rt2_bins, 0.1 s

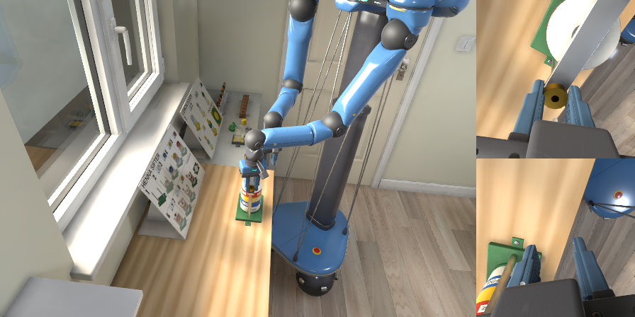R 340 -68 133, 0 0 -100, -94 34 0, 40. L 546 50 184, 0 0 -100, -89 45 0, 27. Base. Camera 1231 756 1076, -52 -60 -61, -78 63 4

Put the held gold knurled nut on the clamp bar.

0 128 128 128 128 128 128 147 128 128 128 129 127 87 255 128 128 128
